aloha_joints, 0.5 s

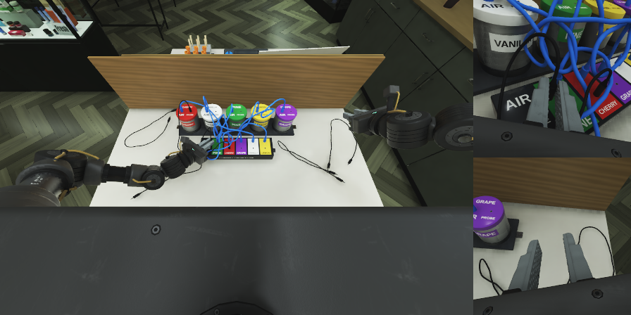R joints 84 81 -102 132 -29 -47 -85, 517 -419 267, 80 0 -60, 19 -95 25, 28. L joints 47 41 -111 104 40 -23 -129, 516 125 81, 75 -58 -32, -61 -79 -1, 9. Torso joints 830. Base. Head 0 63. Camera 114 0 706, 46 0 -89, 0 -100 0
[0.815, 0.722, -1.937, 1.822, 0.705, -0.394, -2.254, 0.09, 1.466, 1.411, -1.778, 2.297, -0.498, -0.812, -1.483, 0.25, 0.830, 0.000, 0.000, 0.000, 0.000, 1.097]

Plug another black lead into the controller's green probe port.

[0.765, 0.701, -1.936, 1.874, 0.763, -0.433, -2.344, 0.00, 1.467, 1.410, -1.778, 2.297, -0.498, -0.812, -1.482, 0.25, 0.830, 0.000, 0.000, 0.000, 0.000, 1.097]
